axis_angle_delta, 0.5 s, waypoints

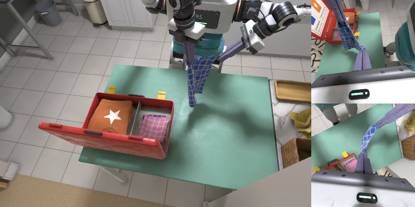R 436 30 337, 2 17 -99, 45 88 16, 2. L 344 148 279, 18 -62 -76, -97 -24 -4, 2. Base. Camera 979 109 932, -46 -23 -86, -29 95 -9

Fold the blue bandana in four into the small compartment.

right position: -0.9 -0.3 -1.5; rotation: 0.93 0.23 0.27 4.3; gripper: 0.4
left position: -0.6 4.3 3.4; rotation: 0.92 0.34 -0.21 10.7; gripper: 0.0
base: 0.0 0.0 0.0
